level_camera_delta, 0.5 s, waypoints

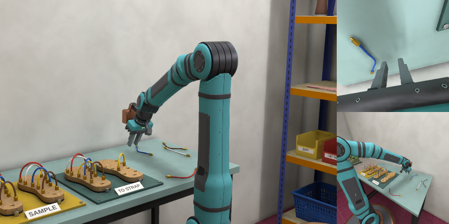R -154 563 1954, -33 88 33, -76 -4 -65, 24. Camera 627, 0 21 98, 100 -1 0

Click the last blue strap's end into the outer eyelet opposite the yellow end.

R516517631539500528500
